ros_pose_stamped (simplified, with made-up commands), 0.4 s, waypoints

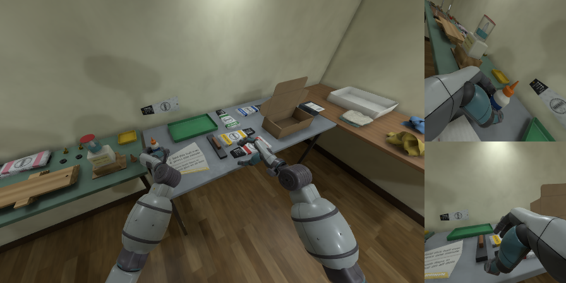R 664 -203 105, 46 61 -64, 88 -20 44, 74, tips 21 10 154, 30 105 155, 6 105 155. L 787 239 53, 93 -6 -36, -6 -100 1, 36, tips 22 -29 153, 29 -84 155, 7 -86 155. Camera 222 -9 623, 72 -8 -69, -11 -99 0
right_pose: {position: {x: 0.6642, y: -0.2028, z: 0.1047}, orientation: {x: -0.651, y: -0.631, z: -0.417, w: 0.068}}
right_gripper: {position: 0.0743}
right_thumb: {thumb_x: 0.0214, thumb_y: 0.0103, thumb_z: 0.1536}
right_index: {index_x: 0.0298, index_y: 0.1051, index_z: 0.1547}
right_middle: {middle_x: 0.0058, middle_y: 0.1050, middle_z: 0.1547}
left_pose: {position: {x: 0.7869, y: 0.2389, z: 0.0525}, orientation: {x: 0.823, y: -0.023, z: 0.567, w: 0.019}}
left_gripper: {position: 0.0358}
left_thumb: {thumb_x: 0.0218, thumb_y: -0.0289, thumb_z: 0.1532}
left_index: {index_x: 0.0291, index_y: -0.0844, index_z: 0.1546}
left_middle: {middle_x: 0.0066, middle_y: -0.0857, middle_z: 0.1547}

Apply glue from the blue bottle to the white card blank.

right_pose: {position: {x: 0.6641, y: -0.2030, z: 0.1047}, orientation: {x: -0.651, y: -0.631, z: -0.417, w: 0.068}}
right_thumb: {thumb_x: 0.0214, thumb_y: 0.0098, thumb_z: 0.1538}
right_index: {index_x: 0.0297, index_y: 0.1058, index_z: 0.1547}
left_pose: {position: {x: 0.7866, y: 0.2387, z: 0.0526}, orientation: {x: 0.824, y: -0.023, z: 0.566, w: 0.019}}
left_gripper: {position: 0.0378}
left_thumb: {thumb_x: 0.0217, thumb_y: -0.0277, thumb_z: 0.1533}
left_index: {index_x: 0.0292, index_y: -0.0855, index_z: 0.1546}
left_middle: {middle_x: 0.0065, middle_y: -0.0867, middle_z: 0.1547}
